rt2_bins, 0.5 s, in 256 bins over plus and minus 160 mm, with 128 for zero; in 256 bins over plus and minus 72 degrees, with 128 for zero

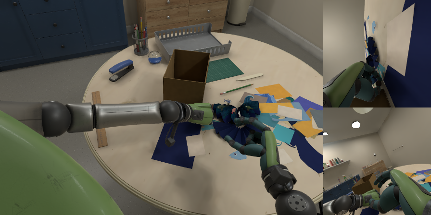R 512 -140 191, 29 91 -28, 91 -18 36, 39, tips 15 20 125, 24 73 125, 6 74 125, -10 40 66, -22 39 59. L 685 -4 18, 75 17 -64, -22 98 0, 0, tips 9 -37 122, 22 -60 125, 6 -44 69, -10 -40 61, -21 -39 56. Camera 73 -160 677, 62 34 -70, 47 -88 -1

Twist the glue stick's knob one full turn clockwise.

0 128 128 128 128 128 128 152 128 128 128 128 128 128 128 128 128 128 128 128 128 128 128 99 120 179 107 137 140 255 130 138 133 126 117 133 128 128 124 128 127 125 127 127 126
